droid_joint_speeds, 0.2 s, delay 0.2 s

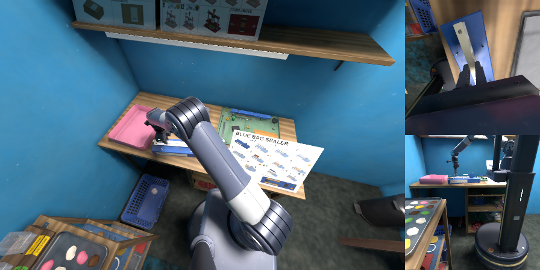R joints -57 65 58 0 57 138, 377 493 894, 0 0 -100, 99 16 0, 15. Torso joints 590. Base. Head 14 56. Camera 10 173 1603, 54 13 -83, 24 -97 0

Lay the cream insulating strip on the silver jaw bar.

[0.00, 0.01, 0.01, 0.00, -0.02, 0.00, 1.00, -0.001, 0.000, 0.000, 0.00, 0.00, 0.00]
